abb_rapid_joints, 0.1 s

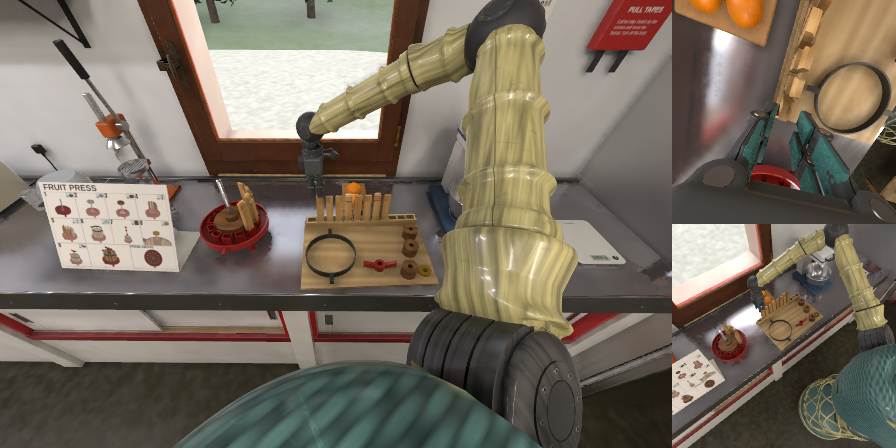R joints 135 50 20 100 115 57 -27, 725 -473 188, 0 -1 -100, -79 61 -1, 28. Torso joints 772. Base. Head -40 45. Camera 113 -53 753, 54 -45 -71, -64 -77 0
MoveAbsJ [134.9,49.8,20.3,99.7,115.3,57.2,-27.3], vmax, fine, tool0;
g_MoveTo 28.1;
Set_torso [772.0];
Set_base [0.0,0.0,0.0];
Set_head [-40.0,45.0];

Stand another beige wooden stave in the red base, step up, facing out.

MoveAbsJ [134.4,49.8,20.3,99.6,115.2,56.9,-27.3], vmax, fine, tool0;
Set_head [-39.9,45.0];
